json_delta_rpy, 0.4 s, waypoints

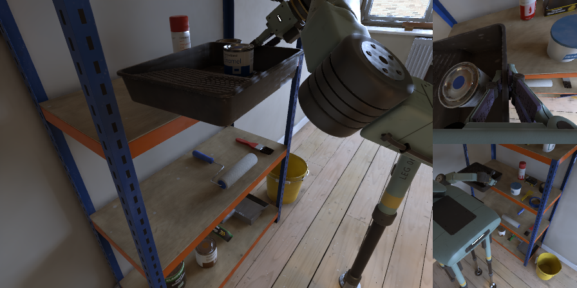R 184 -561 571, 21 -72 -66, -96 -4 -26, 8. Camera 777 -176 739, -63 -55 -54, -64 77 -4

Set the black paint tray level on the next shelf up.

{"arm": {"position": {"x": 7.5, "y": -159.3, "z": -14.0}, "rotation": {"roll": -0.4, "pitch": -1.1, "yaw": -2.2}, "grip": 0.00}}
